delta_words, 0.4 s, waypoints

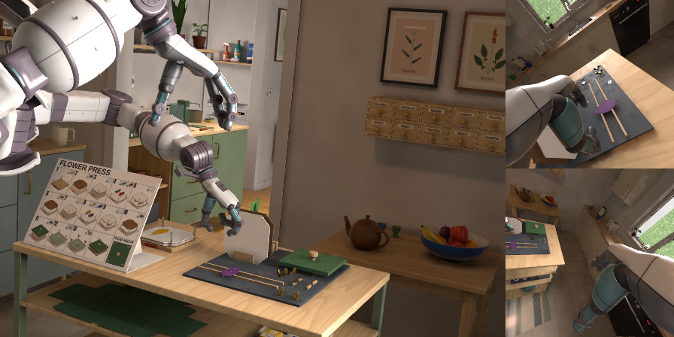R -111 154 1305, 1 100 -1, 94 -1 33, 119, tips 21 -14 152, 30 130 154, 6 130 155. L -53 572 1939, 0 100 0, -89 0 45, 30, tips 24 -23 134, 24 -93 136, 9 -54 93. Base. Camera 687, 2 18 98, 100 -8 0

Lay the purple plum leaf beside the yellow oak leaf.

R down 1 tipaway 0t500500500i500500500m500500500 L right 37 down 54 near 48 tipaway 0 close 1t499500500i500500500m500500500 B500500500
